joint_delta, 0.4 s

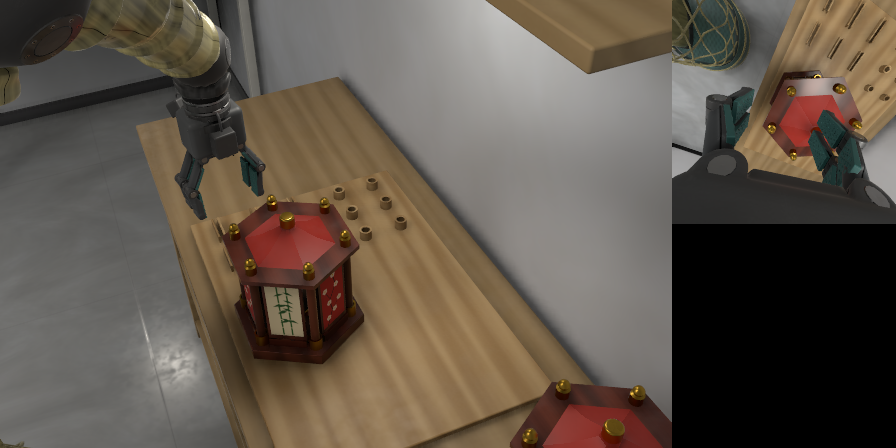R joints 145 29 33 121 -53 -54 -31, 617 -143 298, 0 0 -100, 100 -6 1, 82. Torso joints 642. Base. Camera 274 -974 974, 41 64 -65, 81 -58 -5

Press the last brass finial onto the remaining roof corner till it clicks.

R543543477529501475478530
